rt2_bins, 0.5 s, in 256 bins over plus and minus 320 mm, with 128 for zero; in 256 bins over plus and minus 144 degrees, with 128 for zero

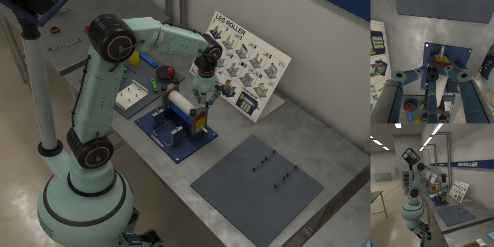R 411 -59 1042, 1 0 -100, -93 37 -1, 25, tips 0 -20 147, 18 10 147, -18 10 147. Base. Camera -294 -781 2076, 43 50 -75, 76 -65 0

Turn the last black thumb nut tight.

0 128 128 128 128 128 129 244 128 130 127 126 127 126 131 127 126 128 128 128
